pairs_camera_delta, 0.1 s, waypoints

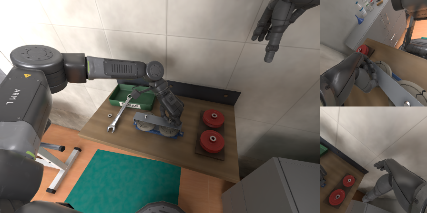R 250 -150 340, 2 68 73, 24 -71 66, 96, tips 15 -12 123, 21 106 124, 4 106 125, -13 107 122, -28 104 102. L 41 67 584, 1 68 74, -76 -47 44, 4, tips 18 -33 106, 18 -60 108, 7 -44 65, -10 -41 58, -21 -40 53. Base. Head 14 46. Camera 1416, -2 -68 -73

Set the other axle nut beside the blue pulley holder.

R: position x=+1 y=+0 z=+0 rotation rx=-0.3 ry=+0.0 rz=+0.0 | L: rotation rx=-0.5 ry=-17.7 rz=-19.7 grip=-4 thumb thumb_x=+0 thumb_y=-5 thumb_z=-3 index index_x=+1 index_y=+6 index_z=-3 middle middle_x=+0 middle_y=-1 middle_z=-2 ring ring_x=-1 ring_y=-1 ring_z=-2 little little_x=+0 little_y=+0 little_z=+0 | base forward=+0 left=+0 turn_left=+0.0
